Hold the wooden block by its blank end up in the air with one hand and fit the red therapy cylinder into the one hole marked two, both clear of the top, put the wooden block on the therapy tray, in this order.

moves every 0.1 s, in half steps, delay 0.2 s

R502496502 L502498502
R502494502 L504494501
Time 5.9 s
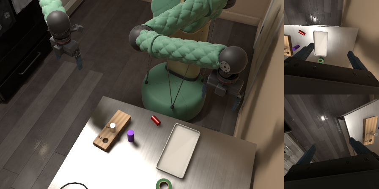C552 R425730471500600500584500446110e389692592 L574719410500600500584500446110e506716500

R504486501e505498487 L504486501e503496497
R504474501e505484485 L504476501e501484496
R504462501e505472485 L504464501e502472498
R504454501e505466487 L504456501e502462498
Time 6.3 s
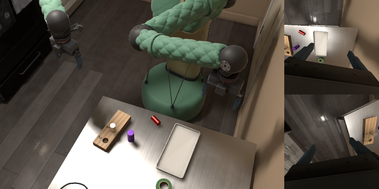C552 R425727471500600500584500446110e389690592 L574717410500600500584500446110e506714500

R502444502e507460484 L502446502e503456495
R502440502e507458484 L502442502e505456495
R502442500e507458484 L504442501e505456495
R504450501e507462484 L504450501e503458495
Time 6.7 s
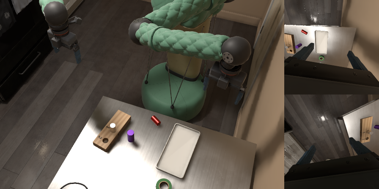C552 R425717471500600500584500446110e390680592 L574706410500600500584500446110e506704500

R504456501e507468484 L504458501e503464497
R504458501e505472485 L502460500e503470495
R502454500e505466485 L502456500e503466495
R504454501e505462485 L504454501e503462497
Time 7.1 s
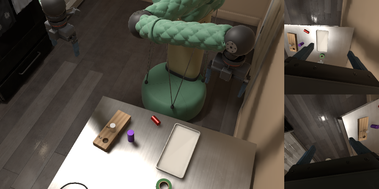C552 R425708471500600500584500446110e390671592 L574697410500600500584500446110e506695500

R504448501e505460485 L505450503e503458497
R505448503e507462484 L505450503e503458497
R502454502e507466484 L504456501e503464497
R502460502e507470484 L504460499e503468495
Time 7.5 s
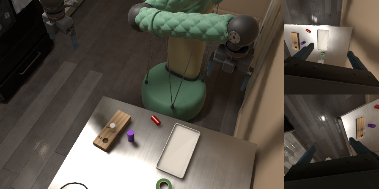C552 R425698471500600500584500446110e390661592 L574687410500600500584500446110e506685500

R504460499e507472484 L502462500e503470495
R504464501e506474482 L504464501e503474497
R504462501e505472485 L504464501e503470497
R504452501e505466485 L504454501e503462495
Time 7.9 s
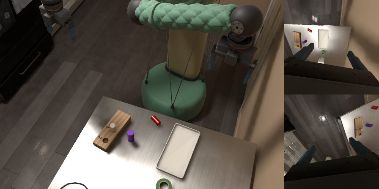C552 R425690471500600500584500446110e390653592 L574680410500600500584500446110e506678500

R504450501e507462484 L505452503e503460497
R504458501e507468484 L505460503e503466497
R504470501e505476485 L504472501e502474498
R502480502e505488485 L504482499e503484497
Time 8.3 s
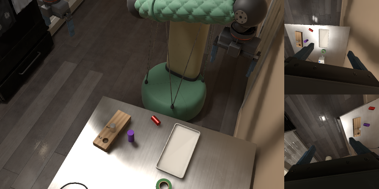C552 R425682471500600500584500446110e390645592 L574671410500600500584500446110e506669500

R502492502
hold
hold
hold
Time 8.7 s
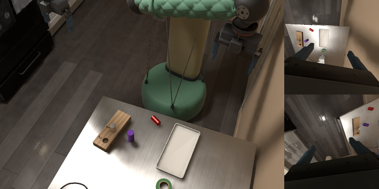C552 R425680471500600500584500446110e389642592 L574670410500600500584500446110e506667501

hold
R510502498500508500488 L508494498494492491460
R513512495500516500500 L509492496489484480460e504558499
R518522490500522500500 L510492492482476467460e506588501
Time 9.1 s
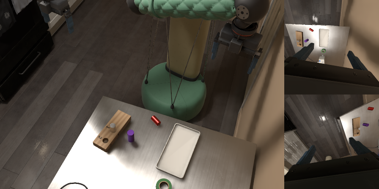C552 R425680471500600500583500444109e389642592 L574669409502600499585497448110e505667501

R520526487500528500500 L514492489479470460460e513608501
R526532486500534500500 L515490486473464455473e519618502
R526532486500538502500 L519488485471462451500e523612503
R531536485500542502500 L520486487468460448500
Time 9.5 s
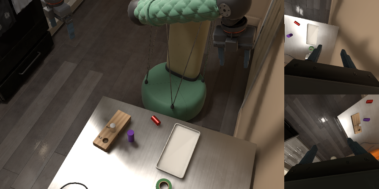C552 R429686468500600500571500429098e390644589 L576667407530594488589467469053e507687502

R531536483498542500500 L520482489466462450500e528598506
R531540485498544500500 L518484490462462451500e556620492
R529540485500544500500 L516488490458462452500e569624487
R531538483500542500500 L516492490453464455500e566610491
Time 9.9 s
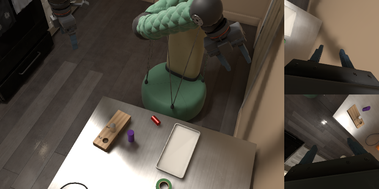C552 R434695465500600500546500411098e392647585 L579664405565573480575434505053e513708503

R529538481500542500500 L516494490450468458500
R527538484498542500500 L514498491447472463500
R529540485500542500500 L512504491442478468500
R531538485500542500500 L510514492435486476500
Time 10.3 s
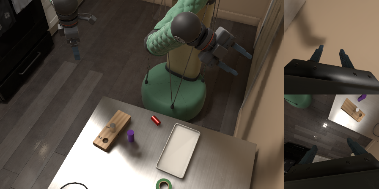C552 R439704461500600500516500401098e394650580 L581664402588542478547425545053e525729503

R531538483500542500500 L510524492431494483500
R529538483498544500500 L506534492431506493500
R529540483498544500500 L504542491431516503500
R529538483500542500500 L498548492435526511500
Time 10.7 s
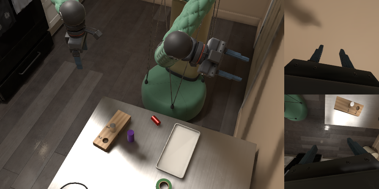C552 R445713458500600500485500401098e397654575 L582669400593518468536450579053e538748507

R527538484500542500500 L497550495438532516500
R529540483500544500500e525524464 L493554495441536521500
R527540484498542500500e525524464 L489552496446540524500
R529540483498542500500e524526468 L484554500451544527500
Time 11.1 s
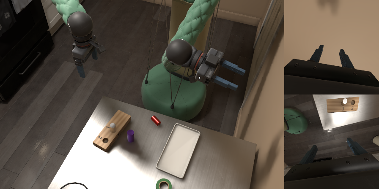C552 R451721454500600500455500411098e400658570 L581679399582508444557493582053e548764518

R529540485500542500500 L482556502453546529500
R527538484500542500500 L478554501456546530500
R529540481500544500500 L474554502456548532500
R529542483500544500500 L470556505461552535500
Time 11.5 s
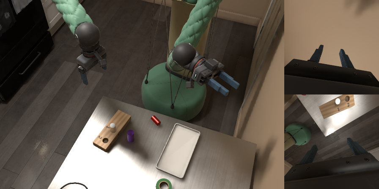C552 R456730450500600500430500428098e404662565 L576691398560499420576532556053e558778533

R528540486500542500500 L467554507465552537500e575546569
R527538484498542500500 L463554510469552536500e578540563
R529538483498542500500 L458556514471554537500e581538558
R528542486500542500500 L450558515478558538500e588538546
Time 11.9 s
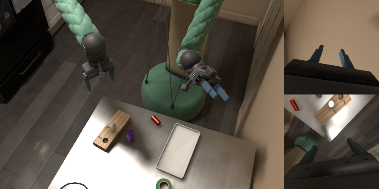C552 R462739446500600500412500453098e408666560 L569703400529487405577562515053e572789548

R527538484500542500500 L444554517484558538500e603530530
R527540484500544500500 L436556518494560538500
R527542484498544500500 L427558522502562536500
R527540484498542502500 L421554524513562532500
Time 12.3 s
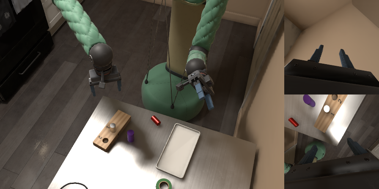C552 R467748443500600500401500483098e413671555 L557715403494479402554581479053e593796557

R525538484500542500500 L418552527526562525500
R528536486500540500500 L416550527538558516500e674468406
R524536487498540500500 L416548529547554508500e659450386
R520532489498536500500 L419544531553548500500e626438377
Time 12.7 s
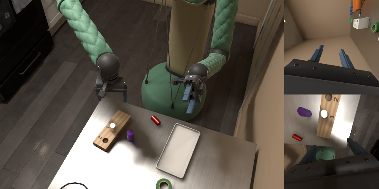C552 R473757439500600500401500514098e418676550 L541726408457490410526594477053e626795549

R517530492500532500500 L423542534558544493500
R515526493500528500500 L430540534562538484500
R515520493498526500500 L438538534563534478500
R513518493498522500500 L446538535561528472500
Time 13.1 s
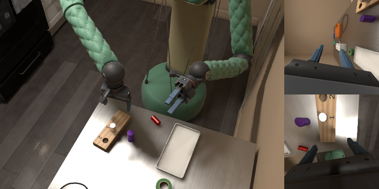C552 R477764436499600500407499537098e422681547 L525736415432524430525596509053e645783527

R511516495500520500500 L453540537562524466500e477436388
R510514498500516500500 L464542539560520458500
R508508498500512500500 L477546536555514453500
L490554539547508444500
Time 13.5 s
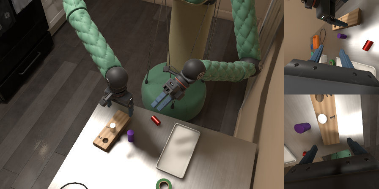C552 R479768434499600500414499550098e425683545 L515746422433563461548577542053e643771506

R502498502 L502560538535502439500
L514562536521498440500
L523560530511494446500
L526552523503494456500
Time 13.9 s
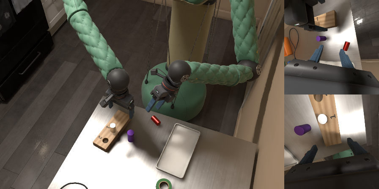C552 R480769434499600500415499553098e426684545 L515759429464592483572539557053e634763494

L523542519498496466500
L515524511500498480500
L505506505
L500496502500500498500
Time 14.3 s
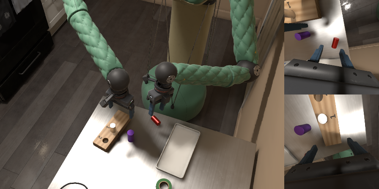C552 R480769434499600500415499553098e426684545 L519768433488598483578520560053e633761491

hold
hold
R499496504
hold
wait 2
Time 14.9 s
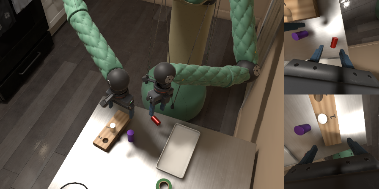C552 R480769434499600500415499552098e426684545 L519768432489598482578520560053e632761491

hold
R499494504 L499496504
L497494507
R499494504
L499496504
hold
R501496504
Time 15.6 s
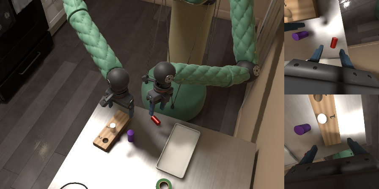C552 R480768434499600500415499552098e425683545 L519768433489598482578520559053e632761491

R501504504 L498502502502500500500
R499520504 L497518503507500496500
R499536504 L494532501512500491500
R499542504 L492540502514500491500e475492487
R498542502 L492538502512500491500e487480476
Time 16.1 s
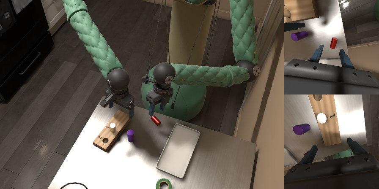C552 R480772434499600500415499552098e426686545 L519771433490599486578516560053e630761491

R499538504 L498536502511500493500e494476475
R499532504 L501532504509500494500e489488486
R499526504 L501530504509500494500e485498495
R499522504 L499524504507502496500
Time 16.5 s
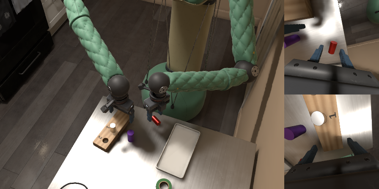C552 R480781434500600501415499552098e427690545 L518780433497600495579506561053e630758488

R499518504 L499518504
R499514504 L501512504502500498500
L501504504502500498500
hold
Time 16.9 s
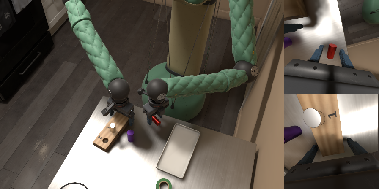C552 R480786435499600500415499552098e428693545 L518785433499600499580501561053e629759488

L498496502
R500496502498500500460 L498496502500500500460
R498496502498500500460 L498496502500500500460
R498496502500500500460 L500496502500500500460
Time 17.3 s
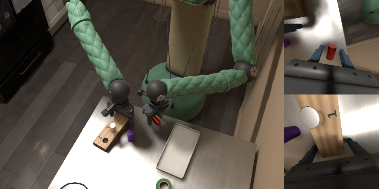C552 R480786435499600500415499552098e428693545 L518786433500600500580500561053e629759488

R499496504500500500460 L500496502500500500460
R501496504500500500490 L500498502500500500472
R501496504500500500490
R500496502500500500490
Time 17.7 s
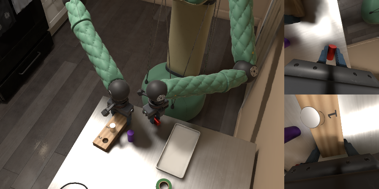C552 R479786435499600500415500552070e428693545 L518786433500600500580500561024e629759488

hold
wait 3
L503478503501498504500e502484483
L505458503504496507500e516464470
L507434494509494514500e528448459
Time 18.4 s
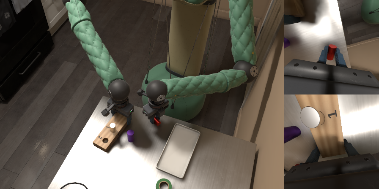C552 R480786434499600500415500553070e428693545 L518785433499600501579500561024e630758487

L505424487515492523500e523456466
L501422469522488534500e511480483
R499494504 L492434457528484541500
R499478504 L488444447530482544500
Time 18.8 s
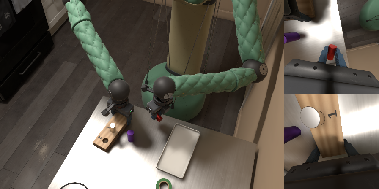C552 R480786434499600500415500553070e428693545 L519771430483598510575506566024e636750482

R498458502 L485448444531482546500
R500436500 L485452444529482545500
R502420502 L485454442527482545500
R516408496 L486454440529482547500
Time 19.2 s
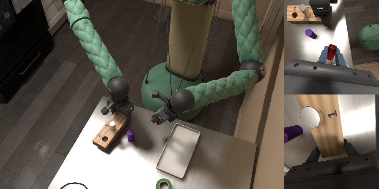C552 R480780434500600501415499553070e427690545 L516761418452583526563512577024e633754484

R536410488 L487454441529482545500
R560430476 L489456441528482543500
R577450466 L489456441526484541500
R588470464 L490458445525484539500
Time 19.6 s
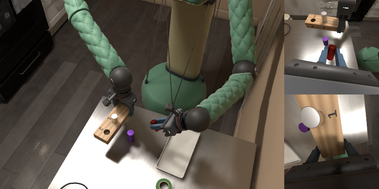C552 R486763432500600500415500553070e429681542 L514752404425557533548513587024e626757486

R588480464496502501500 L489458449525484537500
R581486468 L490462455522486534500
R573488471 L489464459519488531500
R566488475 L487466462517488529500
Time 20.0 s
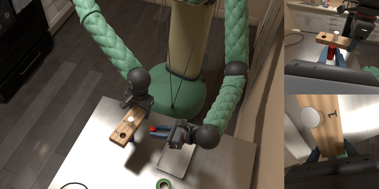C552 R504760424499600500415499553070e442681533 L512745393410528532536508593024e616759487

R561490478 L486472466516490527500
R549490481 L487476470515490523500
R546492484 L485480477513492520500
R534492488 L479492488507494513500
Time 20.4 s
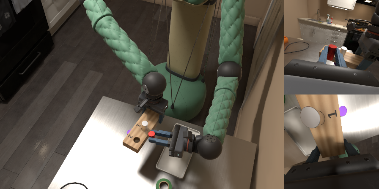C552 R517759418500600500415500553070e454681527 L509739385404507528528502596024e607759487

R529492491 L473502500504496507500
R514492497 L475506508
L481504508
L489500507
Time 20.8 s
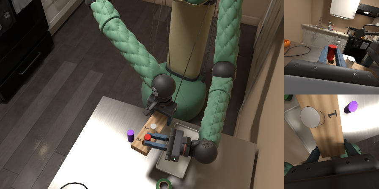C552 R523758415500600500415500553070e459681525 L505740383403499525525500597024e602760488

hold
hold
L500496502
hold
hold
